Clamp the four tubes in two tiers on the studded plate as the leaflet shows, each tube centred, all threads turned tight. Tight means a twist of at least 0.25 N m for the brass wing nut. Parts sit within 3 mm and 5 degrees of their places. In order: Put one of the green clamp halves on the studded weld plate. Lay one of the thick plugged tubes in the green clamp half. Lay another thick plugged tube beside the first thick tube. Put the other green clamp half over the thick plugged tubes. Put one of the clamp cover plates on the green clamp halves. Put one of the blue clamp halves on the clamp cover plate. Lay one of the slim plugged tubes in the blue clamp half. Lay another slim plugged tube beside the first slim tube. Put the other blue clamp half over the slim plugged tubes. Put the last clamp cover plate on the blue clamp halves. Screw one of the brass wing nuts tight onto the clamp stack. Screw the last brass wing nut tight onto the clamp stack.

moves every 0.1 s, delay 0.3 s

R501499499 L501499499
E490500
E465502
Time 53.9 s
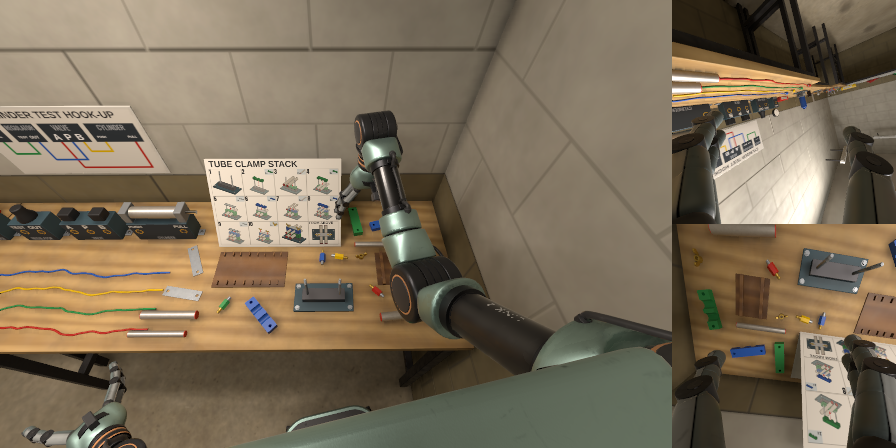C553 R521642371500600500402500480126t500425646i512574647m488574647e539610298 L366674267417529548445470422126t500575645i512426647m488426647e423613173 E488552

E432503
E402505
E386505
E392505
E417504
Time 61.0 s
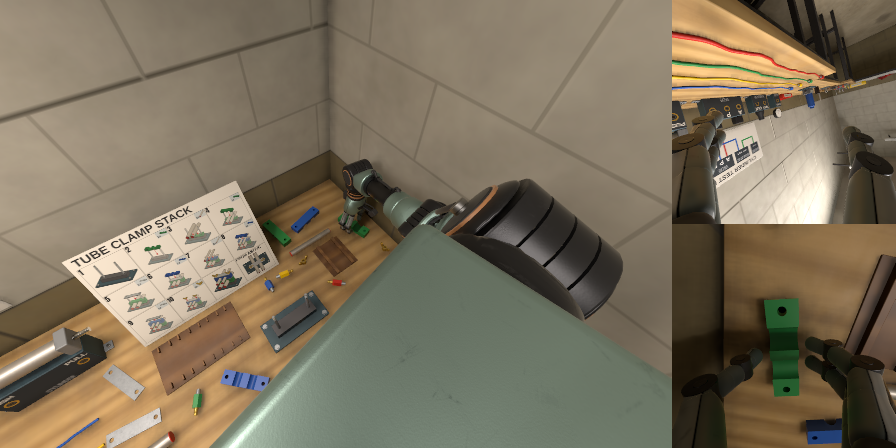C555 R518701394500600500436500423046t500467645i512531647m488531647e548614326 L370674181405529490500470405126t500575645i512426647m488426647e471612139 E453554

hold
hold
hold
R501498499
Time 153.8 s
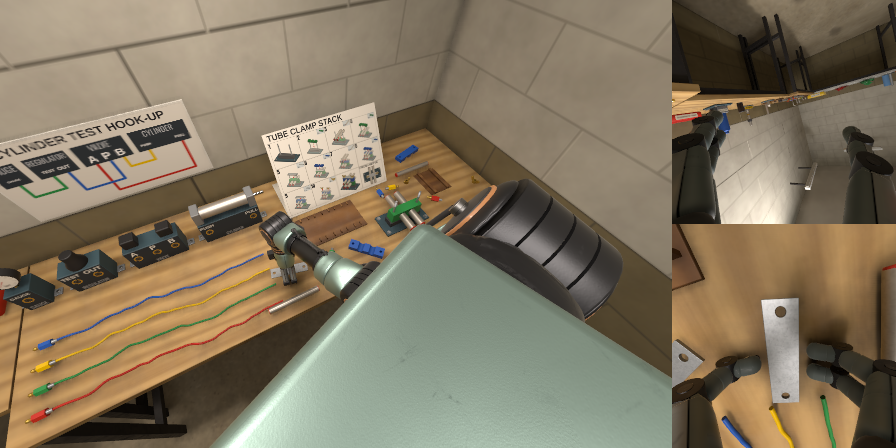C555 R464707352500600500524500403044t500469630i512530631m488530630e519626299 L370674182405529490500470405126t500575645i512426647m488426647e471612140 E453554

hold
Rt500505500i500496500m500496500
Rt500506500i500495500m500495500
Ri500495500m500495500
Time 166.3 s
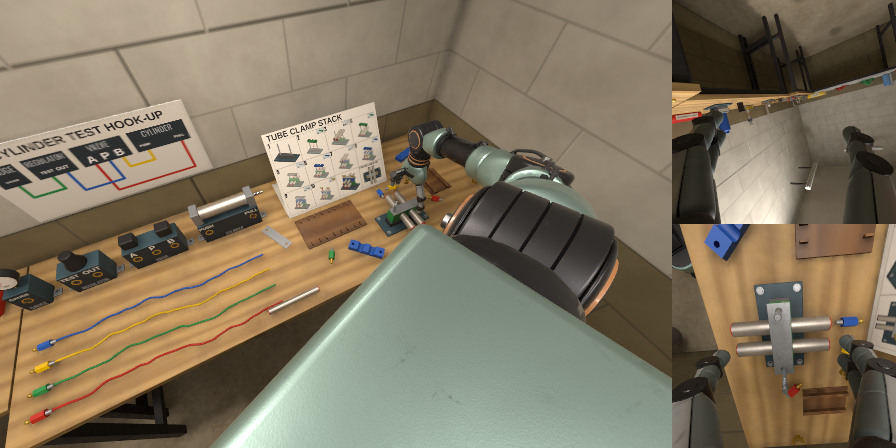C555 R559675402500600503458497591115t500433646i512565647m488566647e584589331 L370673181405529490500470405126t500575645i512426647m488426647e470612139 E453554

R459507459519518506500t500505500i500488500m500489500
R464507454518521510500t500506500i500488500m500489500
R470508447516523513500t500507500i500488500m500489500
R478507445512524516500t500508500i500488500m500489500
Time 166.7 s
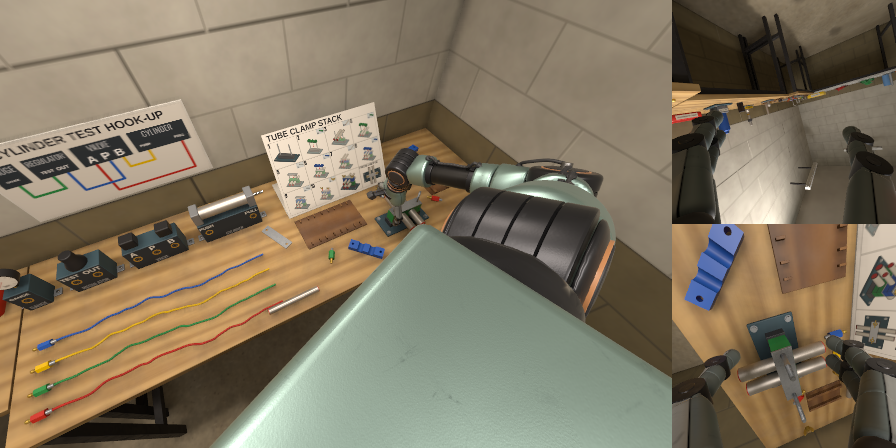C555 R543678392502595530475472593093t500442646i512552647m488553647e592588325 L370673182405529490500470405126t500575645i512426647m488426647e470612139 E453554

R484506444508524517500t500509500i500488500m500489500
R490504453505520516500t500509500i500495500m500489500
R493504462504515513500t500509500i500495500m500495500
R496503476502509508500t500509500m500495500
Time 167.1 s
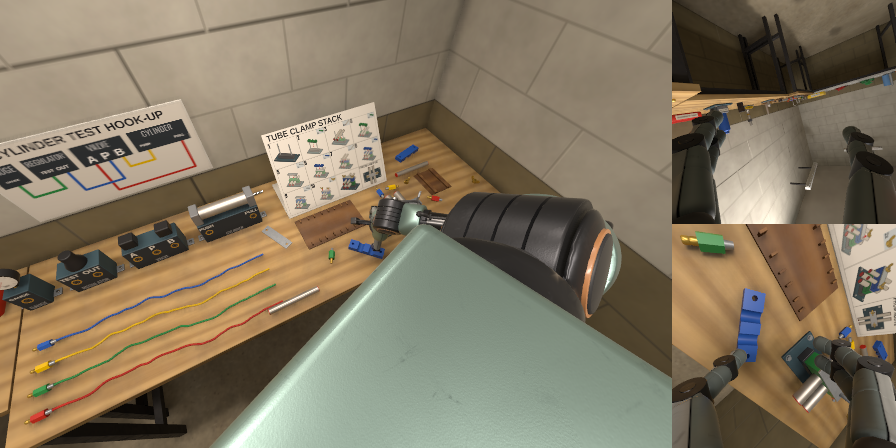C555 R531681371498588548511452587072t500450646i512538647m488541647e596598308 L370673182405529490500470405126t500575645i512426647m488426647e470612139 E453554

R498502489501505504500t500503500i500499500m500499500
Rt500503499i500496499m500495499
Rt500503500i500499500m500499500
Rt500505500
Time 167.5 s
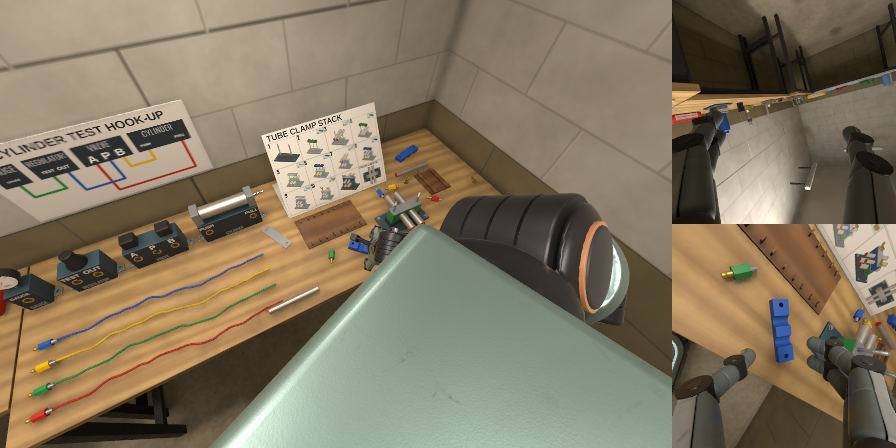C555 R528682358494585553535452581055t500461646i512532647m488533647e597604293 L369674182405529490500470405126t500575645i512426647m488426647e470612140 E453554

Rt500505500m500501500
Rt500503499i500498499m500498499
R500500500t500502500i500500499m500500499
Rt500501500i500501500
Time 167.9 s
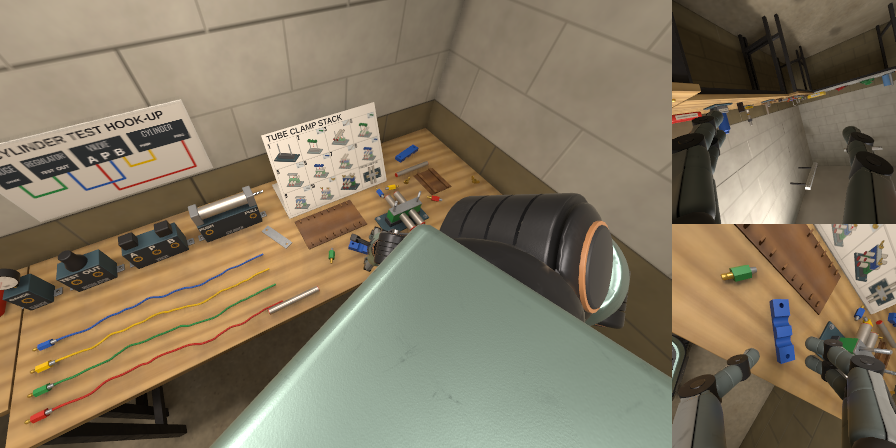C555 R528682357494585553536452580049t500465646i512531647m488531647e597604291 L370673182405529490500470405126t500575645i512426647m488426647e470612139 E453554

Rm500501500
R500500500i500501501
hold
R500501501498500500500
R499506507492500499500
R499513514484499498500
R498521523476499497500
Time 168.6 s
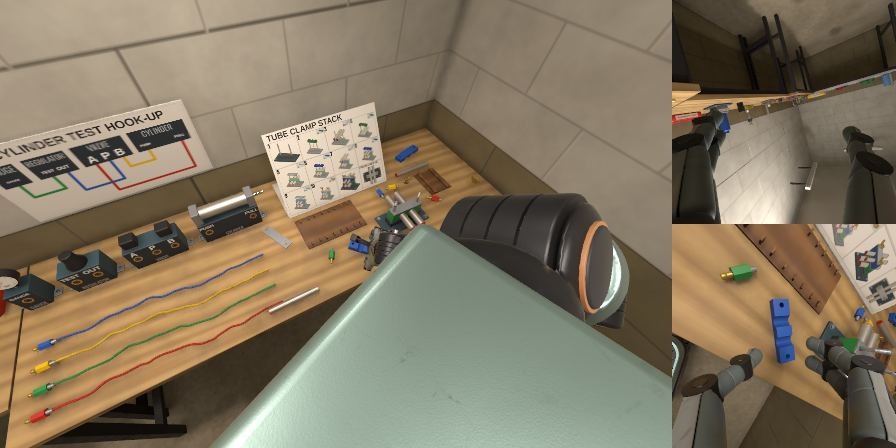C555 R528683357494585553536452580047t500467646i512532647m488531646e597604291 L369673182405529490500470405126t500575645i512426647m488426647e470612139 E453554

R498526528471500496500
R497528528470500496500
R497528522474500497500
R497525511483499499500
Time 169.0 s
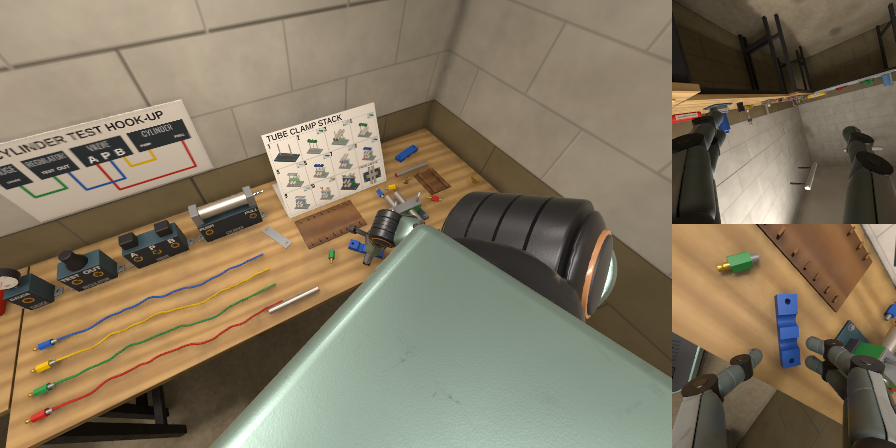C555 R528689364497595531534472590047t500467646i512532647m488531646e593605301 L369673182405529490500470405126t500575645i512426647m488426647e470612139 E453554

R498520502
R501512498
hold
hold
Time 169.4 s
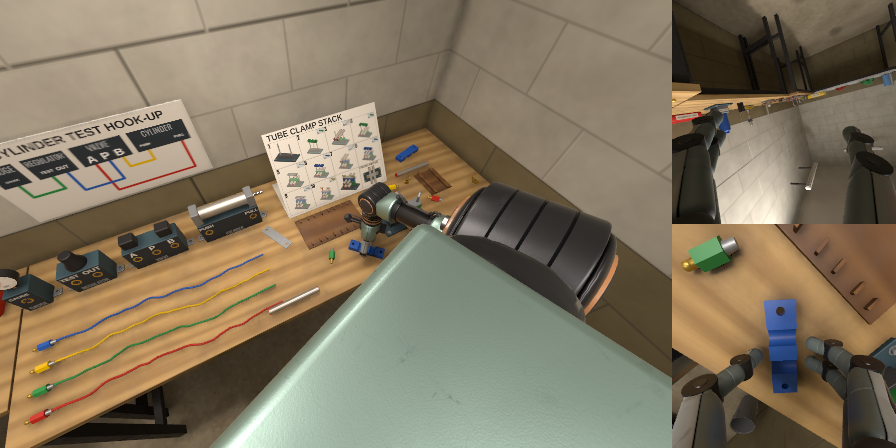C555 R528701370499600499533501594047t500467646i512532647m488531646e575614311 L370673181405529490500470405126t500575645i512426647m488426647e471612138 E453554

hold
Rt500503500i500496500m500498501
Rt500505500i500495500m500496501
Rt500505500i500495500
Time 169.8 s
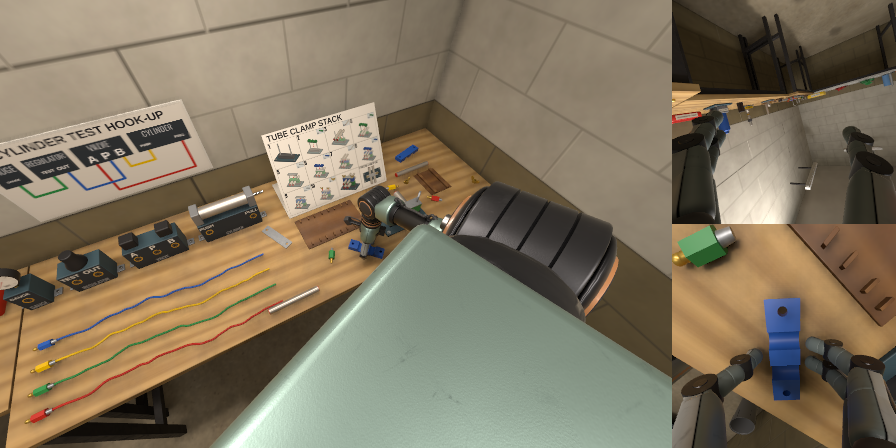C555 R527703370499600500533500594047t500467646i512532647m488531646e572616311 L369674182405529490500470405126t500575645i512426647m488426647e470612139 E453554

Rt500505500i500495500m500495500
R500500499499500500500t500505500i500495500m500494500
Rt500505500i500495500m500494500
Rt500505500i500495500m500494500
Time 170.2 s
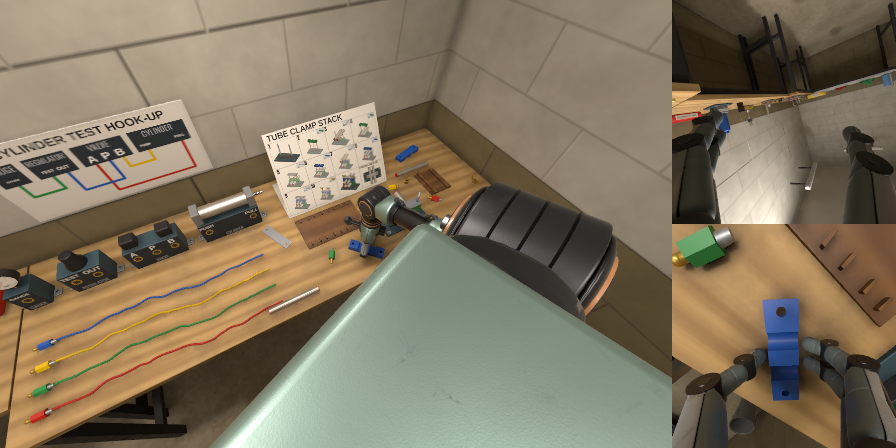C555 R528703370500600500533500594039t500472646i512527647m488529647e572616311 L370674182405529490500470405126t500575645i512426647m488426647e470612139 E453554

Rt500505500i500495500m500494500
Rt500499500i500499500m500494500
Rt500504499i500496499m500497499
Rt500512496i500491497m500492497
